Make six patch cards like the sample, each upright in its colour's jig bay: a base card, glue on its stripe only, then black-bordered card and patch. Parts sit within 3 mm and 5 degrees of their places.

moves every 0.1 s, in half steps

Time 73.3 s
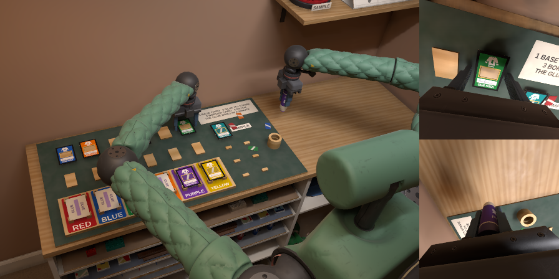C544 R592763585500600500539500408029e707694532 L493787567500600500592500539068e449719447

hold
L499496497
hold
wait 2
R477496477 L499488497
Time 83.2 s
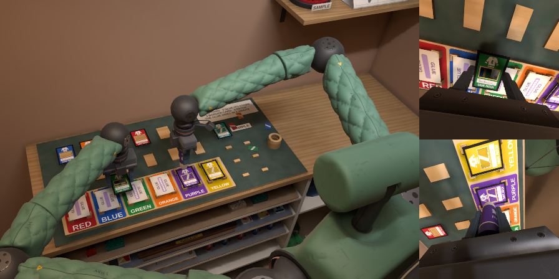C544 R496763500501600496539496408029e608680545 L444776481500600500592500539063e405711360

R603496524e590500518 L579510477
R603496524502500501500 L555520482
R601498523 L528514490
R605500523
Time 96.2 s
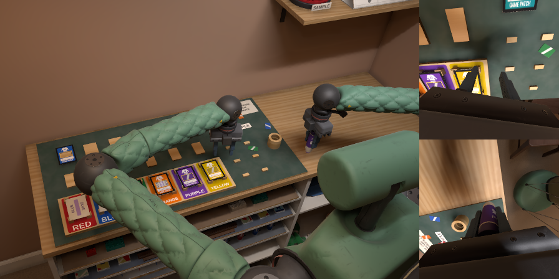C544 R609763527500600500539500408029e734704513 L531776523500600500600500508048e437714435

L587496552502516501500
L589498552500514500500
L587498552500514500500
L585506551502516501500
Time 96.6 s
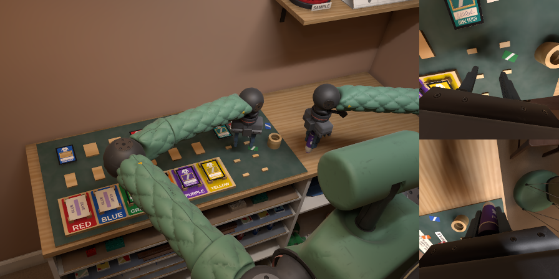C544 R609763527500600500539500408029e734704513 L550777535500600500600500497048e453714451

L576516547503514499500
L552534531501512498500
L524544515500510500500
L506528502
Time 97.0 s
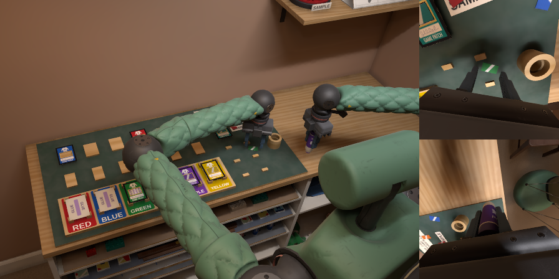C544 R609763527500600500539500408029e734704513 L560785541500600499599500488048e464718459

L502508496
hold
hold
hold
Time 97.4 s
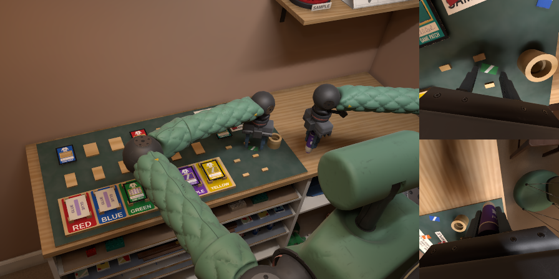C544 R609763526500600500539500408029e734704513 L560785541500600500599500488048e465719459

hold
L498504499502502501500
L498512499503504499500
L499512497501504498500
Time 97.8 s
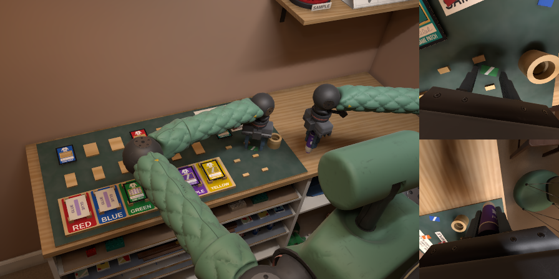C544 R609763527500600500539500408029e734704513 L560787541500600500599500486048e465720459

L499510497
hold
hold
L499500497500500500488
hold
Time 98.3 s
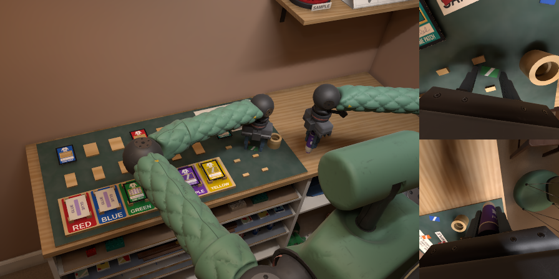C544 R609763527500600500539500408029e734704513 L560788541500600500599500486048e465721459

hold
hold
hold
hold
L501490498
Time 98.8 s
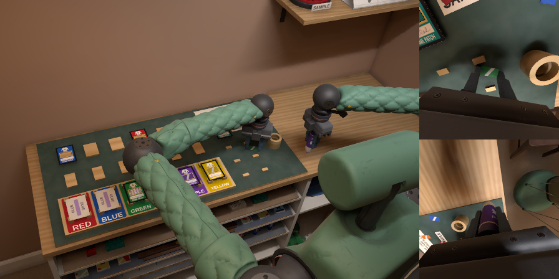C544 R609763527500600500539500408029e734704513 L560788541500600500599500486038e465721459

L497478497
L487450490500496500500
L472430479500492500500
L445446461500490500500
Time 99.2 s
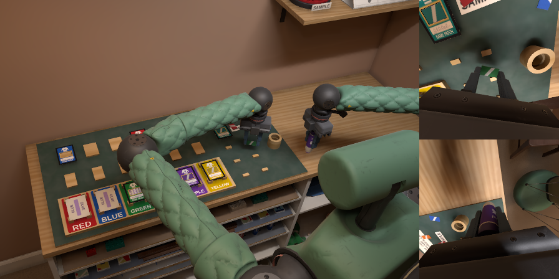C544 R609763527500600500539500408029e734704513 L556778539500600500599500490038e461716457

L421474450500488500500
L410492445500486500500
L409498444500488500500
L407498443500488500500
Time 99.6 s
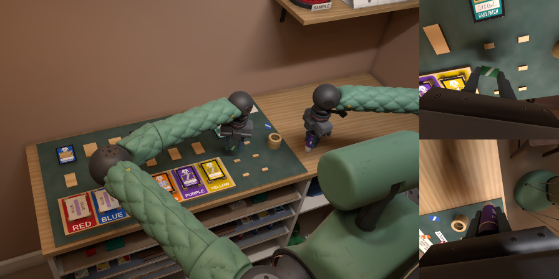C544 R608763527500600500539500408029e734704513 L536776527500600501600500499038e445714443

L411498443500488500500
L409498442500486500500
L409498442498486499500e443498428
L409498442498488499500
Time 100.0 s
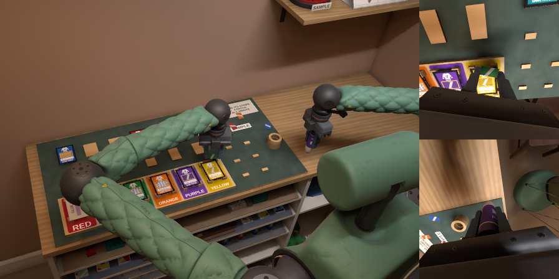C544 R609763526500600500539500408029e734704513 L517776515500600500600500509038e430713426

L409496442500488500500
L409496442500488500500
L407498443499486502500
L409498444499486502500
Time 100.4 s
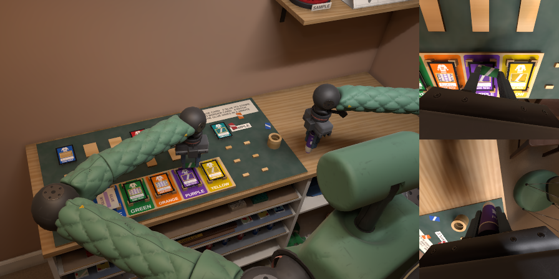C544 R609763526500600500539500408029e734705513 L499776504500600501598500517038e418713407

L411498443500488500500
L409498442500488500500e468498417
L407498441498488499500e469498413
L411498443500488500500e476500418
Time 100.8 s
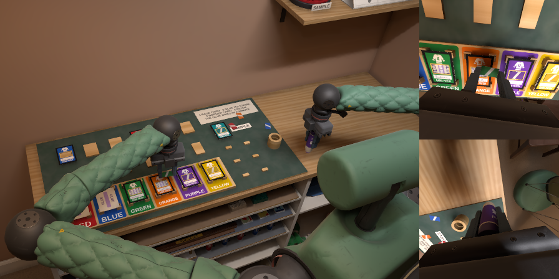C544 R609763526500600500539500408029e734704513 L477776491500600500596499527038e410712387

L409500442500486500500e477502415
L409496444500486500500
L414502446500488500500
L433510459499490502500
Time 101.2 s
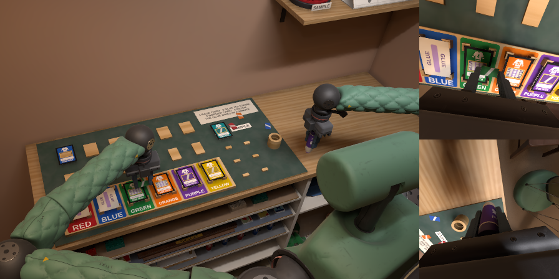C544 R609763526500600500539500408029e734704512 L458777479500600501593499537038e406713366

L452524469499492502500
L477520484
L494510493
L501502498500500500500
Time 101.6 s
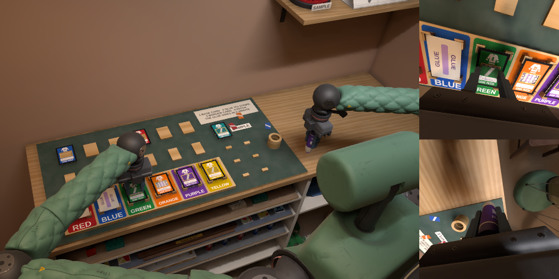C544 R609763527500600500539500408029e734704512 L454781477500600500592500539038e405714360

hold
hold
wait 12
L501500498
L501502498
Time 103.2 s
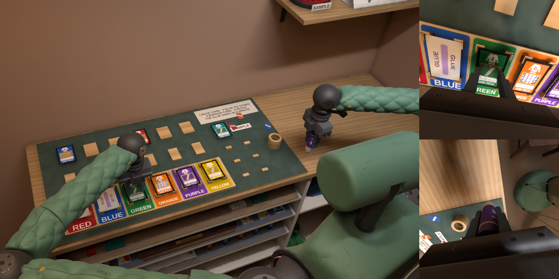C544 R609763527500600500539500408029e734704513 L454781477500600500592500539038e405715361

L499502497500502500506
hold
hold
hold
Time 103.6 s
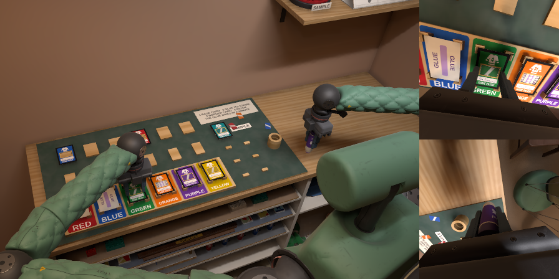C544 R609763527500600500539500408029e734704513 L454782477500600500592500538044e405715361

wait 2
L499494502
L498490504500500500485
L497492503
hold
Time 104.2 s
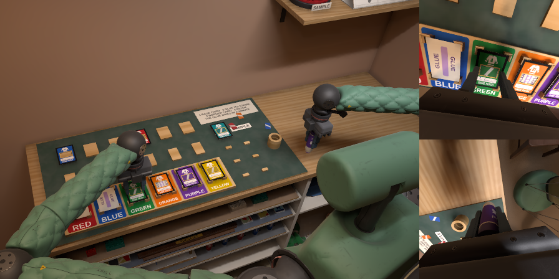C544 R609763527500600500539500408029e734704513 L453781478500600500592500538040e405714361

L499496497
hold
L501500498
L501504498
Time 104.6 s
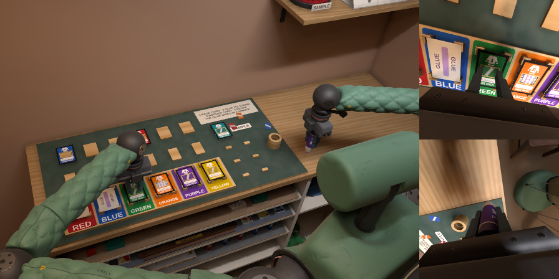C544 R609763526500600500539500408029e734704513 L453781478500600500592500538029e405714361

L499506497
L499504497
L499502497
hold
hold
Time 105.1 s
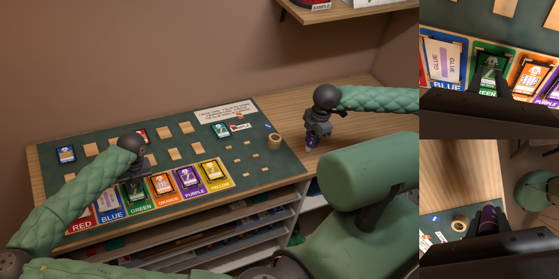C544 R609763527500600500539500408029e734704513 L453782478500600500592500538029e405715361

L499490497
L504480502500498500500
L523470523500492500500e504484541
L543468546500484500519
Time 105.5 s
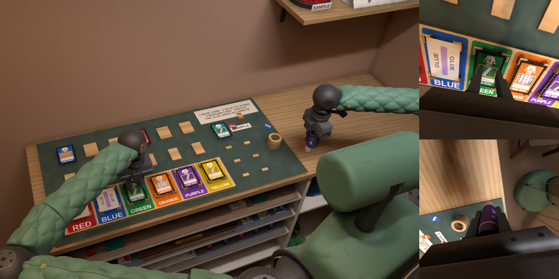C544 R609763526500600500539500408029e734705513 L455779480500600500591500541029e405713365

L557480565500478500500
L565492573502474501500
L570498577502472501500
L568496576501472498500
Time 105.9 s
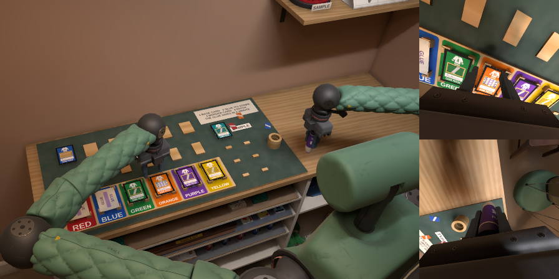C544 R609763527500600500539500408029e734705513 L467776494500600500584500555048e410713384

L570496577501472498500e537504607
L568496576502472501500e539500599
L570496577502472501500e547504605
L567498574500474500500
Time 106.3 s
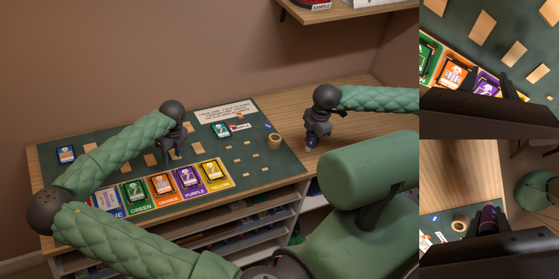C544 R609763527500600500539500408029e734704513 L484776513500600500568500573048e418713406

L568498576501474498500
L568498576503474499500
L568496576502472501500
L568496576502472501500
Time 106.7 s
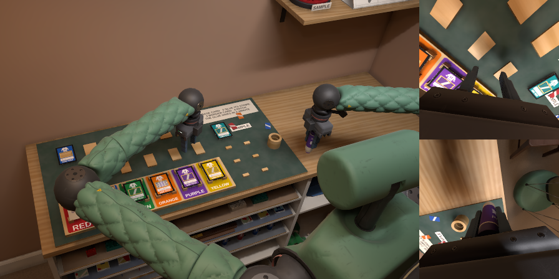C544 R609763527500600500539500408029e734704513 L499776531500600500552500586048e429714425

L570496577502472501500
L566496575500472500500
L568496576501472498500
L568496576503474499500
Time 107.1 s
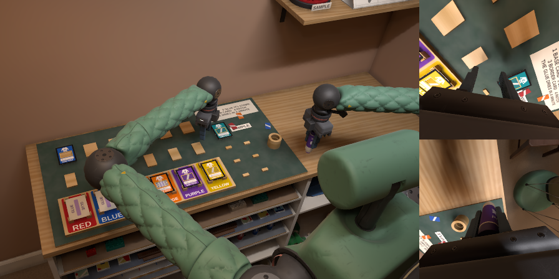C544 R609763527500600500539500408029e734704513 L512776546500600499534501594048e444715443

L566496575502474501500
L568494576502472501500
L570496577502472501500
L570496577502472501500
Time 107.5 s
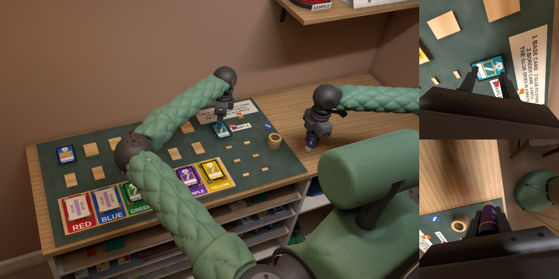C544 R609763527500600500539500408029e734704513 L529776566500600499512501599048e462715458

L570496577502472501500
L568496576502472501500
L564504575503474499500
L560514569503474499500
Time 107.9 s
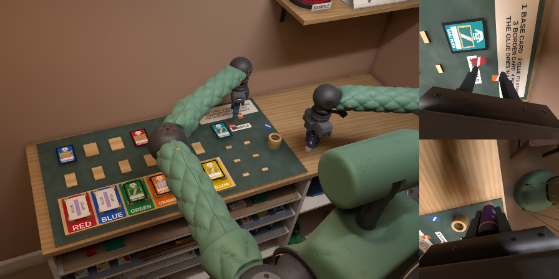C544 R609763527500600500539500408029e734704513 L544777583500600499491501600048e485716470

L542532546502476501500
L519544521502482501500
L502532505
hold
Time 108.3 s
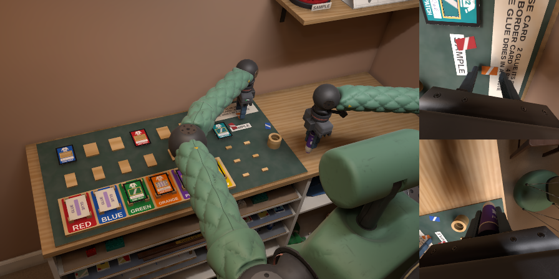C544 R609763527500600500539500408029e733703513 L550785590500600500478500597048e496720474

hold
hold
L502496496500498500500
hold
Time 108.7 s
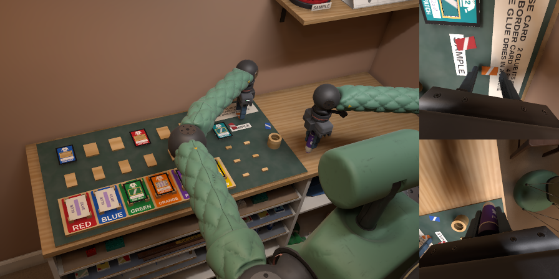C544 R609763527500600500539500408029e734704513 L550785590500600500477500597048e496720474

R499496497 L501500498500492500500
L500504500500478500500
L500506500500476500500
L500506500
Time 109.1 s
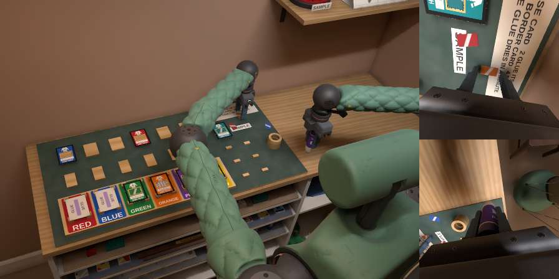C544 R609763527500600500539500408029e734703513 L550786590500600500466500594048e497720475

L499506497500496500500
L500506496
L500506496
hold
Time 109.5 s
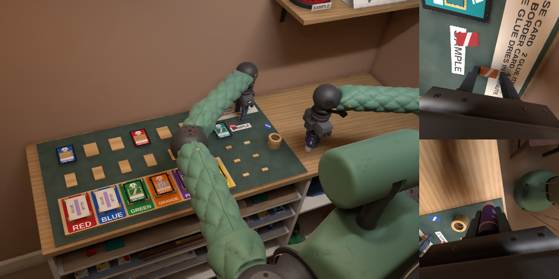C544 R609763527500600500539500408029e734703513 L550788590500600500464500593048e497721475

L499498497
L499498497500500500488
hold
hold
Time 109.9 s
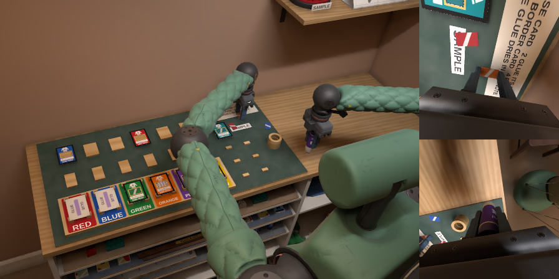C544 R609763527500600500539500408029e734703513 L550788591500600500464500593038e497721475

hold
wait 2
L500490496
L498476495500502500500
L491448485500512500500
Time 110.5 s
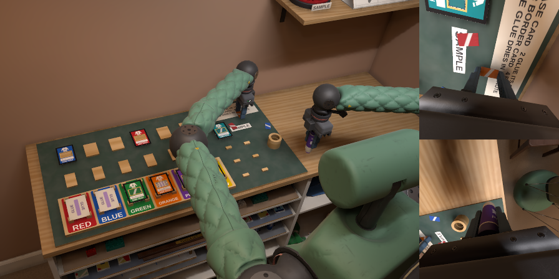C544 R609763527500600500539500408029e734704513 L550785590500600500466500594038e497720475

L479430467500520500500
L459444442500528500500
L445474420500534500500
L437492413501536498500
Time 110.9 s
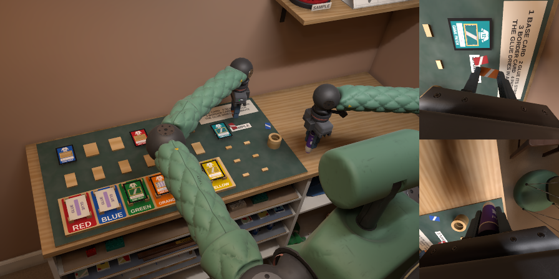C544 R608763526500600500539500408029e734703513 L540776577500600500487500599038e480715468

L434496409500536500500
L437498408498536499500
L437496408498536499500
L435498407498538499500
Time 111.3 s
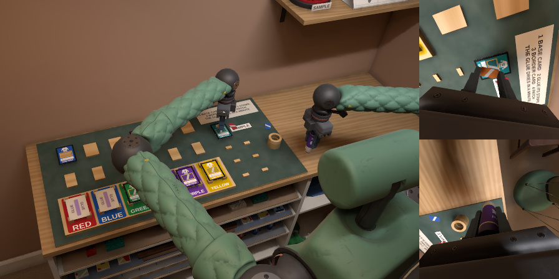C544 R609763527500600500539500408029e734704513 L527776558500600501514499599038e458715454

L435498407500538500500
L438498411500536500500
L436498410498536499500
L436498410498536499500
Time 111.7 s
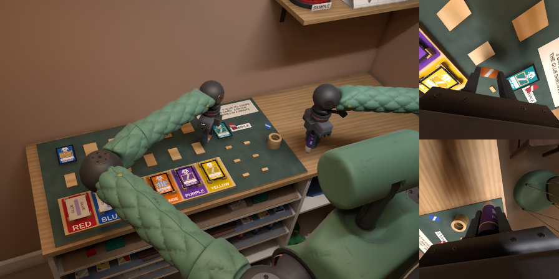C544 R609763526500600500539500408029e734704513 L513776539500600501541499591038e440714438

L436498410498536499500
L437498408499536502500
L435498407499536502500
L438498411498534499500e450498423
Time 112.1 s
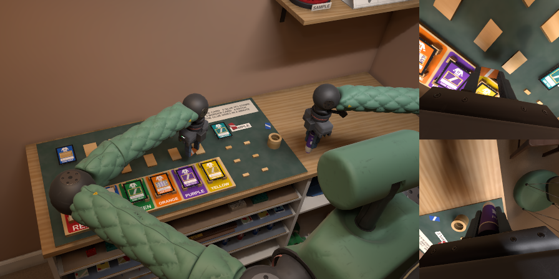C544 R609763526500600500539500408029e734704513 L499776519500600501564500577038e425714419

Re493498506 L438500411498534499500e452498417
L436498410498536499500e453502411
L436496410500536500500e459502411
L438500411500536500500e464502411
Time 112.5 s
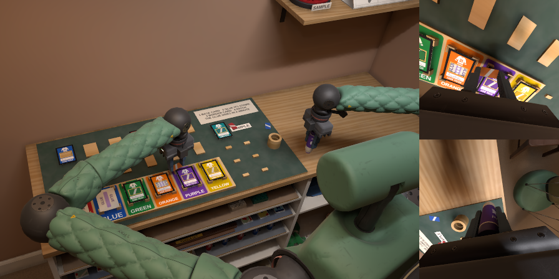C544 R609762527500600500539500408029e734704513 L485776500500600501582500557038e415713399

L437500413500536500500
L452516430498530499500
L466522451497522501500
L486520477499512502500
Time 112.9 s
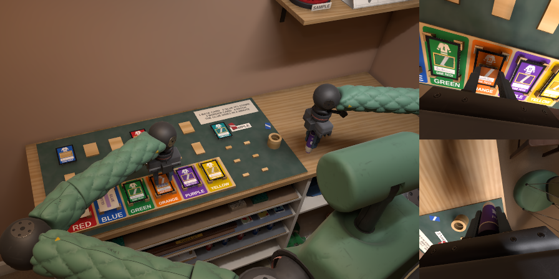C544 R609762526500600500539500408029e734704512 L476780487500600500592500540038e409714381

L495510491500504500500
L499502497
hold
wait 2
L499500497
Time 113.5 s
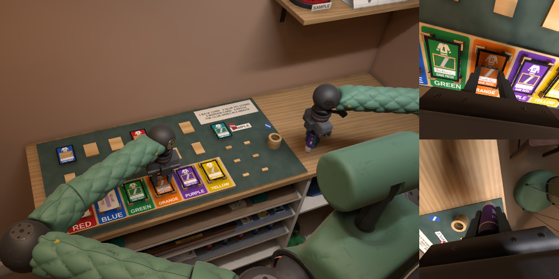C544 R609763526500600500539500408029e734704513 L476781487500600500592500539038e409715380

L499502497
L499502497500502500500
L499500497500502500507
hold
